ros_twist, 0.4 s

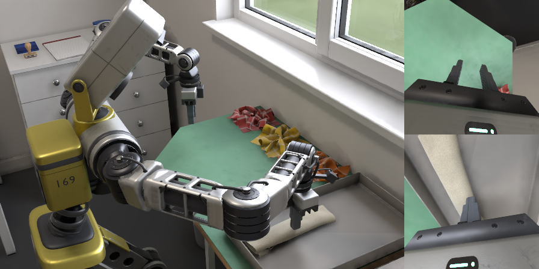R 437 -319 51, 0 0 -100, -3 -100 0, 0. L 409 243 111, 0 0 -100, 51 86 0, 41. Base. Camera -151 -1078 875, 35 79 -50, 90 -44 -5

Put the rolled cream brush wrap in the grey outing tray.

right_twist: {linear: {x: 0.001, y: 0.003, z: 0.010}, angular: {x: 0.00, y: 0.00, z: -0.69}}
right_gripper: {position: 0.025}
left_twist: {linear: {x: 0.000, y: 0.000, z: 0.000}, angular: {x: 0.00, y: 0.00, z: 0.00}}
left_gripper: {position: 0.041}
cmd_vel: {linear: {x: 0.000, y: 0.000}, angular: {z: 0.000}}
